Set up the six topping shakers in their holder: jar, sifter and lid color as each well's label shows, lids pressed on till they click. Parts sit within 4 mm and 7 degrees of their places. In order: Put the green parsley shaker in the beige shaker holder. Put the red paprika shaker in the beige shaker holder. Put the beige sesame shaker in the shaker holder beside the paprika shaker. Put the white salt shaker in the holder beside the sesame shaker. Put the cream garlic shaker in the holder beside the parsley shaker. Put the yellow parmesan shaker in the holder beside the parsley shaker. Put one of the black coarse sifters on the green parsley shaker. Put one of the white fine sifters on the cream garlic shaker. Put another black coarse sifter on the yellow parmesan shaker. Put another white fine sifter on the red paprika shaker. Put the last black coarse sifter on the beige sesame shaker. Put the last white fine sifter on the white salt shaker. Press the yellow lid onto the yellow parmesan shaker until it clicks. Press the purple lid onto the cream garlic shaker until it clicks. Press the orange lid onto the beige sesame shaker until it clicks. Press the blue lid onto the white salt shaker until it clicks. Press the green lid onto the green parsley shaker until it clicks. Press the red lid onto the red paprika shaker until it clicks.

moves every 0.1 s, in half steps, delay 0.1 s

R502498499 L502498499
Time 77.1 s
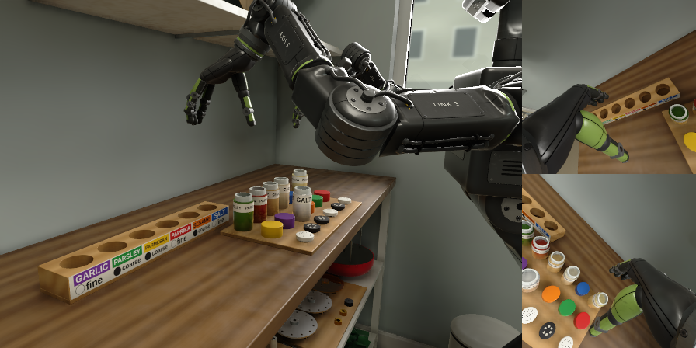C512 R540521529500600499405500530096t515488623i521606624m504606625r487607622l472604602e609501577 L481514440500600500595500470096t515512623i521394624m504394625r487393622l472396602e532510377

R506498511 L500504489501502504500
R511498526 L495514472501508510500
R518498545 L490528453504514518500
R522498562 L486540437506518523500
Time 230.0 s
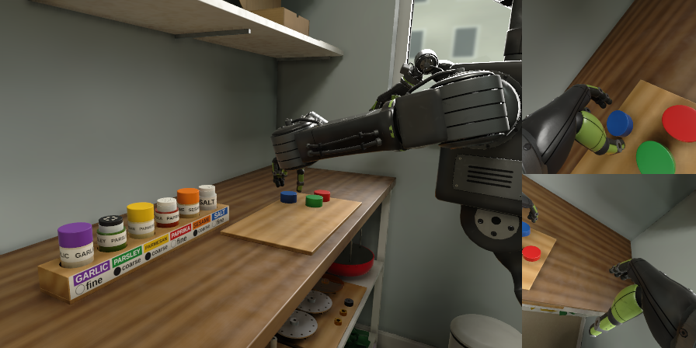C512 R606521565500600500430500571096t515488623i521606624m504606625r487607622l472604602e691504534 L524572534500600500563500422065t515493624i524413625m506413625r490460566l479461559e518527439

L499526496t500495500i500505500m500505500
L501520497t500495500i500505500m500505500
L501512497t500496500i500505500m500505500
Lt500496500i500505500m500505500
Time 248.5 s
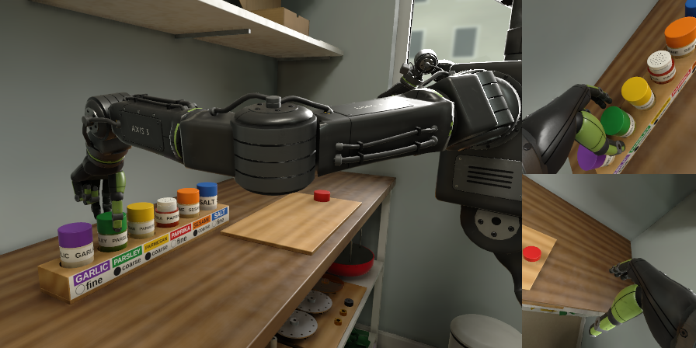C512 R606521564500600500430500571096t515488623i521606624m504606625r487607622l472604602e691504534 L430558417500600500563500422073t515498624i524410625m506410626r490458561l478460555e504515352

L527444522r500500502l500500502
L544444542r500500502e499482498
L561462559
L571484568l501500501
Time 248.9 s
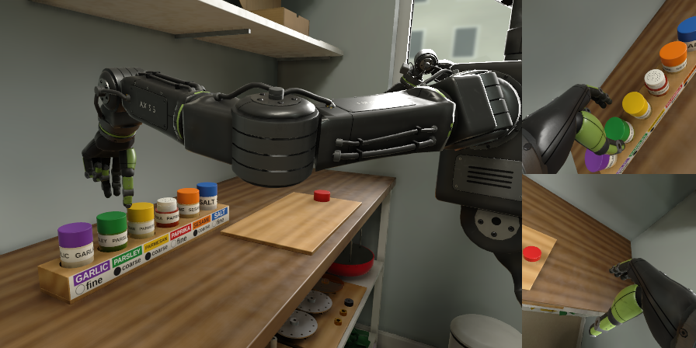C512 R606521564500600500430500571096t515488623i521606624m504606625r487607622l472604602e691504534 L436547424499600500563500422071t515496624i524410626m507410625r490458564l478460558e504512352

L575502573r500501501
L577512575
L575516573r500501501l500501501
L574514572r500501501
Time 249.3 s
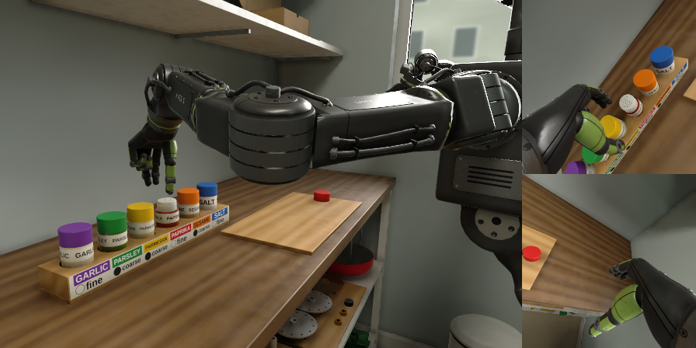C512 R606521564500600500430500571096t515488623i521606624m504606625r487607622l472604602e691504534 L451547439499600500563500422071t515496624i524410626m507410625r490459565l479460558e503513354

L576514571
L574514572e485510543
L575516573
L574514572l501500500
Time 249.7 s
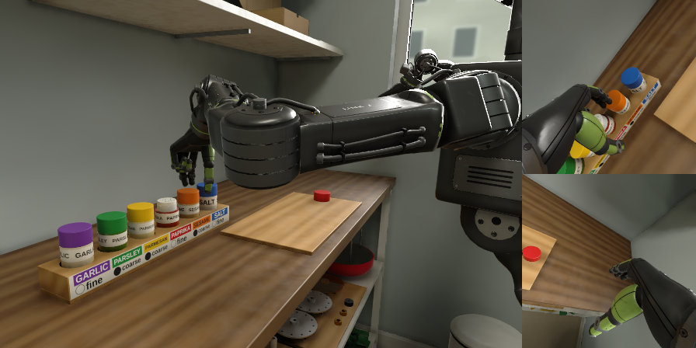C512 R606521564500600500430500571096t515488623i521606624m504606625r487607622l472604602e691504534 L467551455499600500563500422071t515496624i524410626m507410625r490460566l478461559e500516362

L574514572
L574514572
L576516571
L576514573
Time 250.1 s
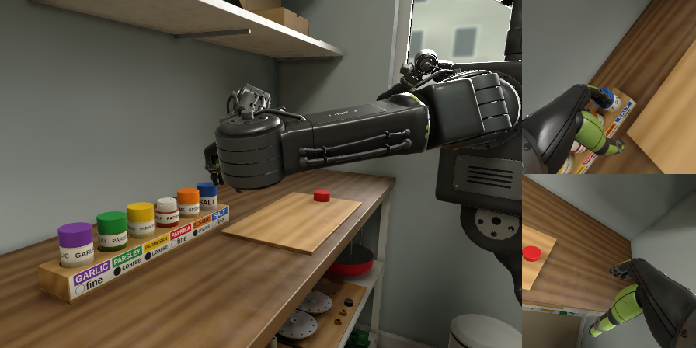C512 R606521565500600500430500571096t515488623i521606624m504606625r487607622l472604602e691504534 L485555473499600500563500422071t515496624i524410626m507410625r490460566l479461559e497522380

L574514572e501514582
L573514570e506510585
L573514570e513514586
L574514572e520518588
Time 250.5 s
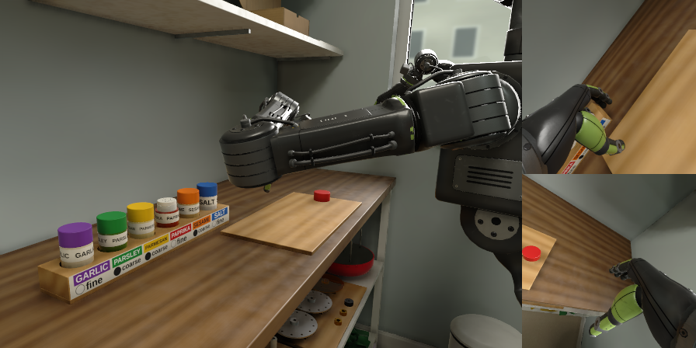C512 R606521565500600500430500571096t515488623i521606624m504606625r487607622l472604602e691504534 L500558488499600500563500422071t515496624i524410626m507410625r490460566l479461559e497524394

L573516570499500498500e525514589
L574516572e532512591
L574514572e537510587
L573514570e542508583
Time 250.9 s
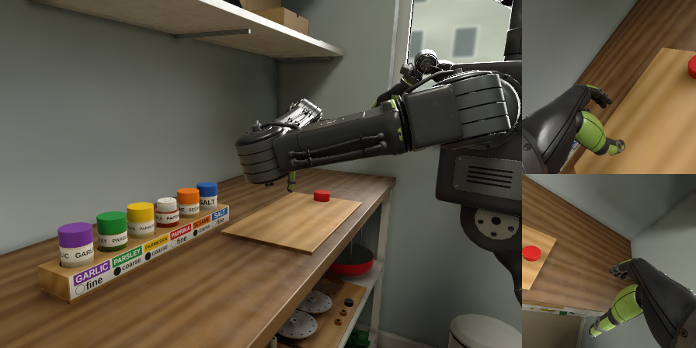C512 R606521565500600500430500571096t515488623i521606624m504606625r487607622l472604602e691504534 L516562504500600499563499422071t515496624i524410626m507410625r490460566l479461559e503527414

L571514568e547506581
L573514570e556506582
L573514570e561504576
L573514568e566502572
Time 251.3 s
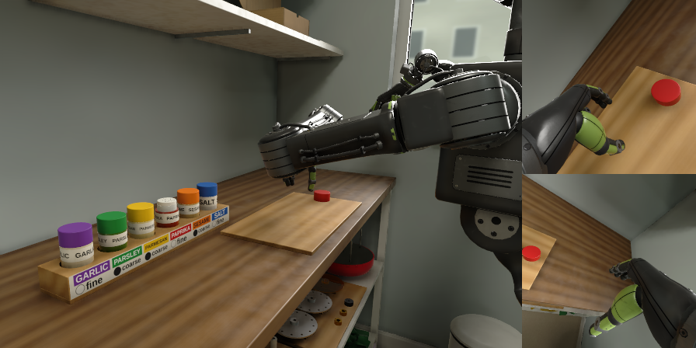C512 R606521565500600500430500571096t515488623i521606624m504606625r487607622l472604602e691504534 L532566521500600499563499422071t515496624i524410626m507410625r490460566l479461559e513528433

L567512563e563492565
L558510556e553474555
L544506540e541468543
L528502526e530474530
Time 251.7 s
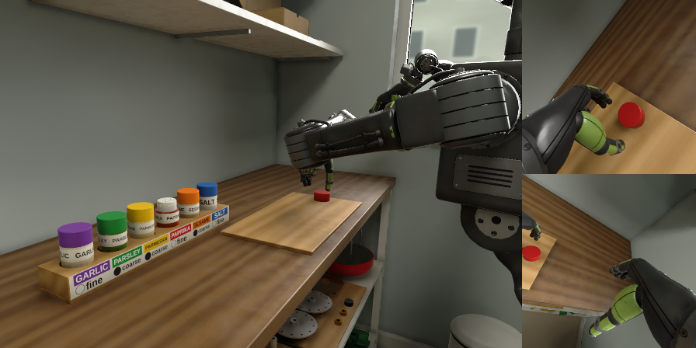C512 R606521565500600500430500571096t515488623i521606624m504606625r487607622l472604602e691504534 L547569536500600499563499422071t515496624i524410626m507410625r490460566l479461559e527526447

L513500512e516484516
L504498501502500499500
hold
hold
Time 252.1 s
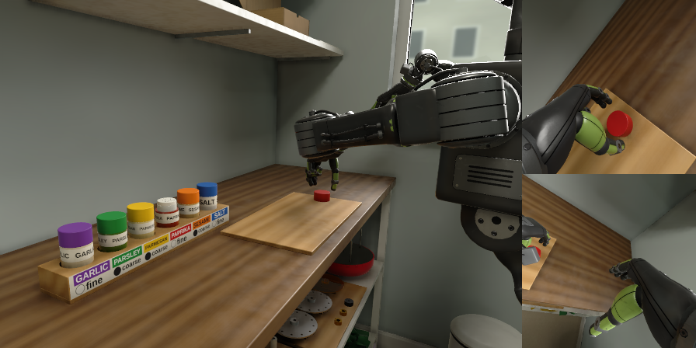C512 R606521565500600500430500571096t515488623i521606624m504606625r487607622l472604602e691504534 L551570540500600500563500422071t515496624i524410626m507410625r490460566l479461559e530522451

hold
hold
L499498496
L498498494
hold
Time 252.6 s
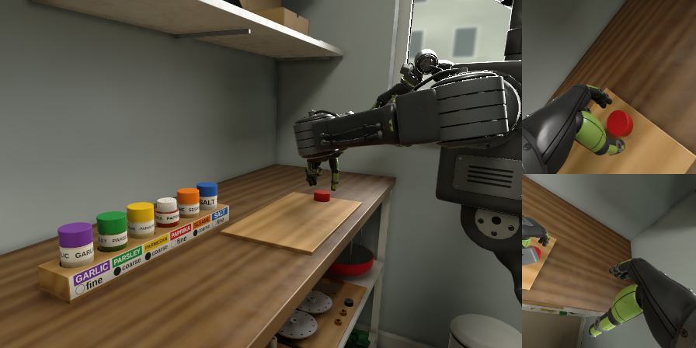C512 R606521565500600500430500571096t515488623i521606624m504606625r487607622l472604602e691504534 L551570540500600500563500422071t515496624i524410626m507410625r490460566l479461559e530522451

hold
hold
L499510498t500494500i500504500m500505500
L499524496
L501528496t500494500i500504500m500505500
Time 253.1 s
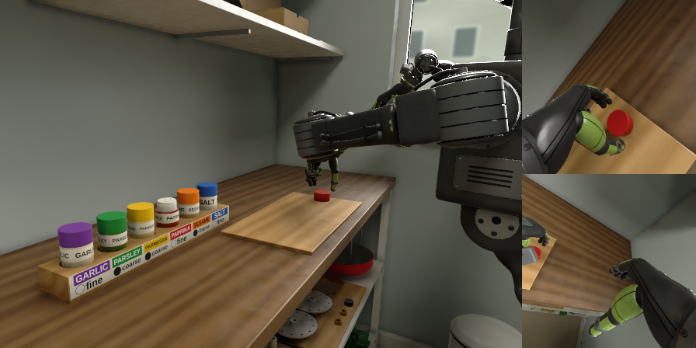C512 R606521565500600500430500571096t515488623i521606624m504606625r487607622l472604602e691504534 L551571540500600500563500422069t515495624i524411626m507411626r490460566l479461559e530523451

L501526496t500495500i500504500m500505500
L501520497t500495500i500504500m500505500
L499512498t500496500i500504500m500505500
Lt500496500i500505500m500505500
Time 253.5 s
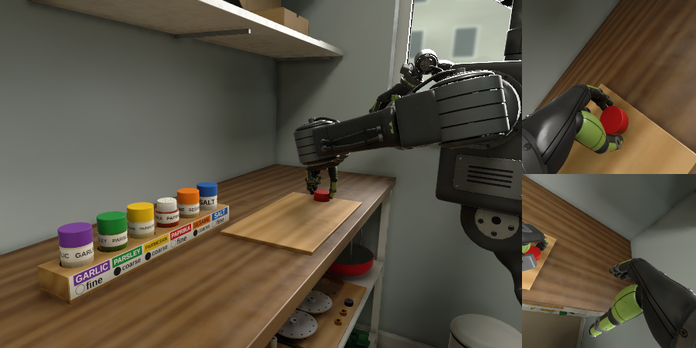C512 R606521565500600500430500571096t515488623i521606624m504606625r487607622l472604602e691504534 L551577539500600500563500422055t515488624i524417626m507418626r490460566l479461559e530526450

Lt500496500m500506500
Lt500496500i500505500m500506500
L499496496t500501500i500505499m500500499
L495478493i500506500m500499499
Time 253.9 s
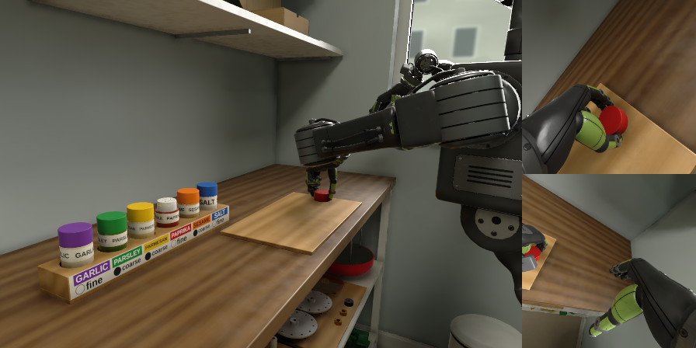C512 R606521565500600500430500571096t515488623i521606624m504606625r487607622l472604602e691504534 L551578539500600500563500422048t515486624i524422626m507423626r490460566l479461559e531526450

L489458487t501491499i500503499m500505498
L466450470t502473495i499510498m499514497r500500497l500500498
L445454452497500499500t504459488i498517496m499520494e444476460
L429462438497500497500t504457486i498520495m499520493r500500497l501500497e435478448
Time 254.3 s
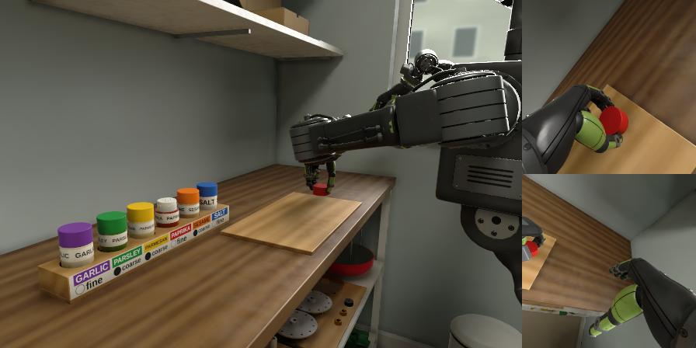C512 R606521565500600500430500571096t515488623i521606624m504606625r487607622l472604602e691504534 L545570535500600500563500422044t515484624i524424625m506425625r490460564l479461558e522522445

L423466432497500497500i498522495m500522493r500500497e436486438
L422474430497500497500l501499498e441488434
L421476432495500498500r500500497l501499498
L421478432495500498500t503459485l500500498
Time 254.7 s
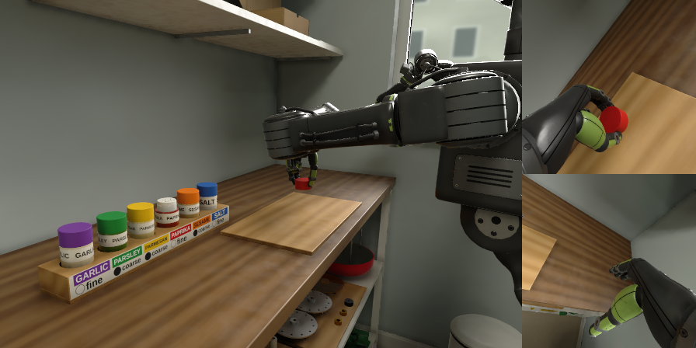C512 R606521565500600500430500571096t515488623i521606624m504606625r487607622l472604602e691504534 L531564522502600498563497422041t516482624i524426625m507426625r490460562l479461556e511520434

L420478430497500497500r500499497l500500498
L420478430497500497500
L420478430497500497500m498521492r500499498l500499498
L421478432497500497500e473482429
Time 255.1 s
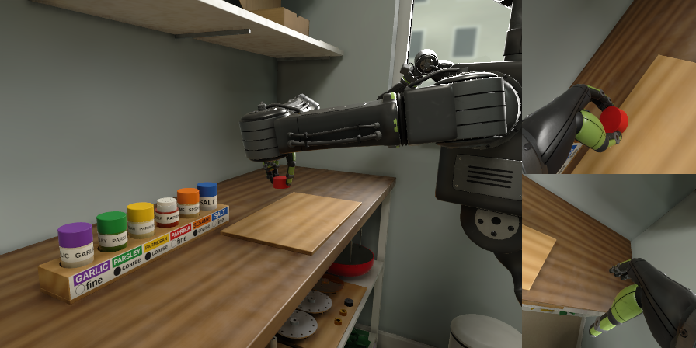C512 R606521565500600500430500571096t515488623i521606624m504606625r487607622l472604602e691504534 L511559505504600495563493422041t515482624i524426625m507426625r490459558l479460553e500518413

L420478430495500498500r500499498
L421478432495500498500
L420478430497500497500r500499499l500499499
L420476430497500497500
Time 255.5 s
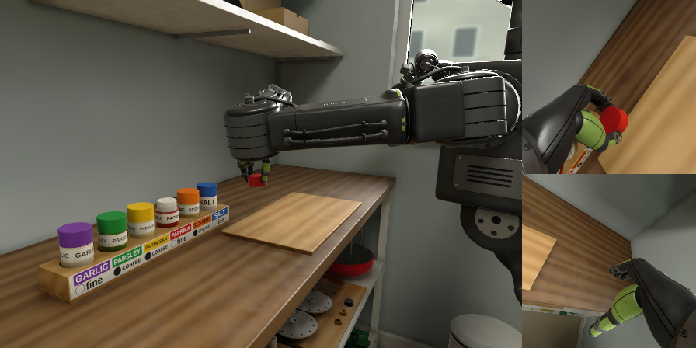C512 R606521565500600500430500571096t515488623i521606624m504606625r487607622l472604602e691504534 L493554490506599491563489423041t515482624i524425625m505426625r490458557l478459552e496515397

L420478430497500497500
L420478430497500497500r499499499e496486446
L423478432495500498500e498480452
L421478432
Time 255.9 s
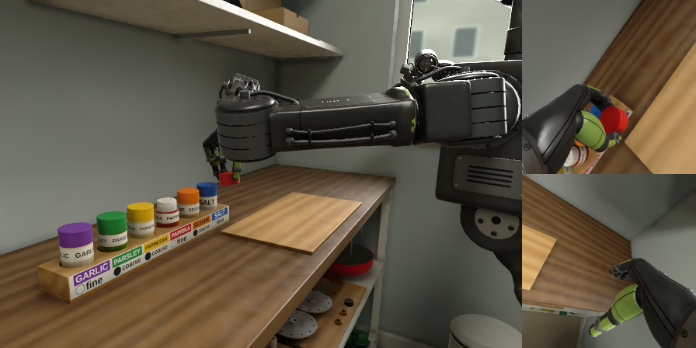C512 R606521565500600500430500571096t515488623i521606624m504606625r487607622l472604602e691504534 L478550477509599489562486423041t515482624i524425625m505426625r490458556l478458551e495513387

L421478432497500499500
L423482432497500497500
L424486433497500497500
L432500439497500499500
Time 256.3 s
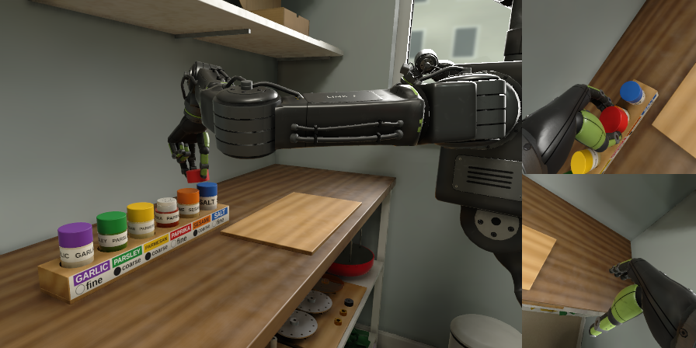C512 R606521565500600500430500571096t515488623i521606624m504606625r487607622l472604602e691504534 L458546460511598486562482423041t515482624i524425625m505426625r489457556l478458551e496510378

L442512448497500499500
L463524466
L484526484
L495518493
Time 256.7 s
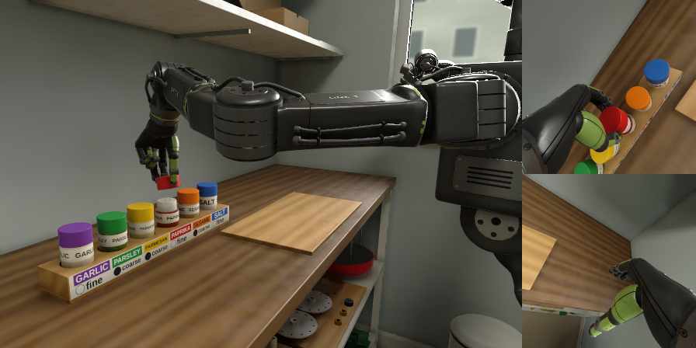C512 R606521564500600500430500571096t515488623i521606624m504606625r487607622l472604602e691504534 L448549451512598485561481424041t515482624i524425625m505426625r489457556l478458551e496511376

Lt502460486
hold
hold
hold
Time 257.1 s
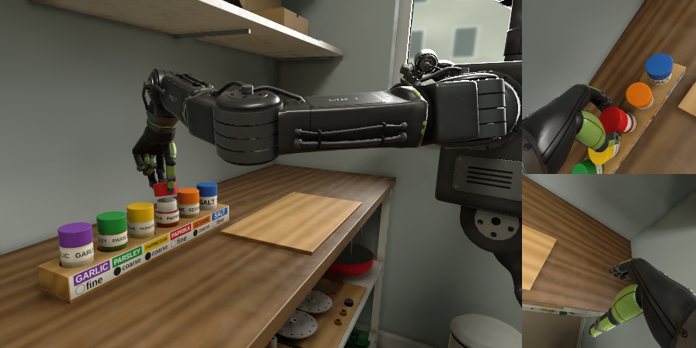C512 R606521564500600500430500571096t515488623i521606624m504606625r487607622l472604602e691504534 L447551451512598485562481424041t514482624i524426625m505426625r489457556l478458551e496512376

hold
L502496499
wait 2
L502498499
hold
L502500499
L502506499
L500514500
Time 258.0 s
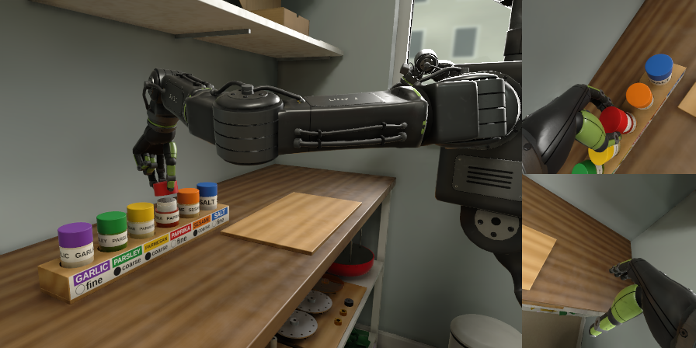C512 R606521564500600500430500571096t515488623i521606624m504606625r487607622l472604602e691504534 L447552451512598485562481424041t514482624i524426625m505426625r489457556l478458551e496512376

L499520498
L501522497
L504514494
L506504494
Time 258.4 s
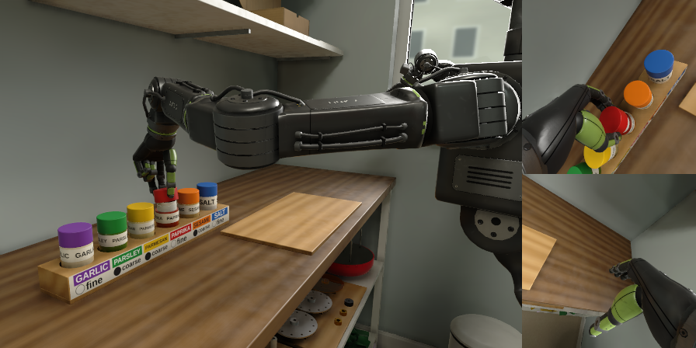C512 R606521565500600500430500571096t515488623i521606624m504606625r487607622l472604602e691504534 L447556451512598485561481424042t514483624i524425625m505426625r489457556l478458551e496513375

L504506494504500505500
L504508494510500509500e507502470
L506506494518500515500e511500452
L506502492523500517500
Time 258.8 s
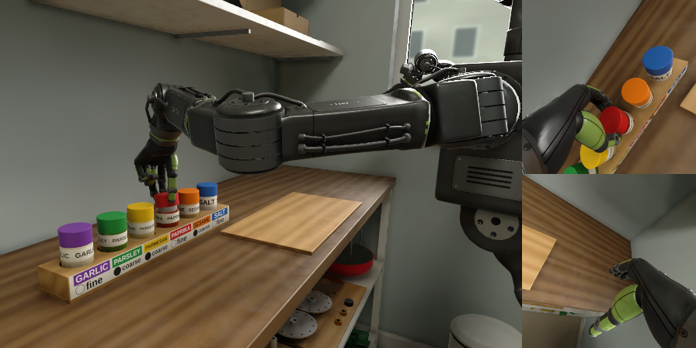C512 R606521565500600500430500571096t515488623i521606624m504606625r487607622l472604602e691504534 L448558450507599490562488423043t514484624i524425625m505426625r489457556l478458551e498514368

L504500494517500511500
hold
hold
Lt504457485
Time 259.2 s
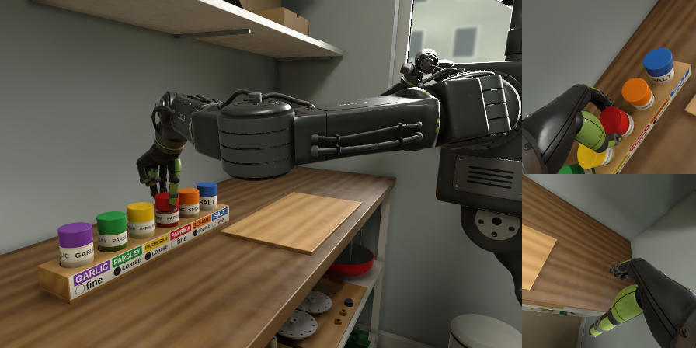C512 R606520564500600500430500571096t515488623i521606624m504606625r487607622l472604602e691504534 L448558450500600500563500422043t514484624i524425625m505426625r489457556l478458551e499514364

L502500499
L501508497
L501520497
L501526497
